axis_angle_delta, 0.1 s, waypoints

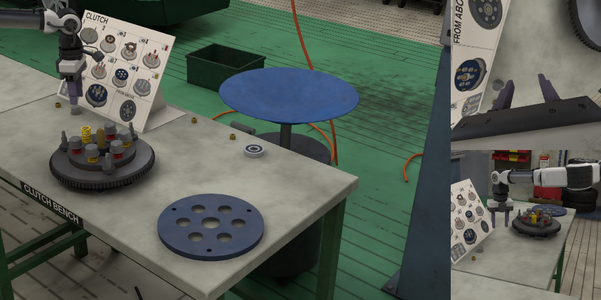R 651 323 104, -1 -1 -100, -61 -79 1, 50. Base. Camera 63 -1258 820, 51 71 -48, 82 -57 1

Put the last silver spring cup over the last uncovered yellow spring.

position: 1.6 5.1 -1.2; rotation: 0.05 0.02 1.00 9.0
base: -0.1 0.0 0.0
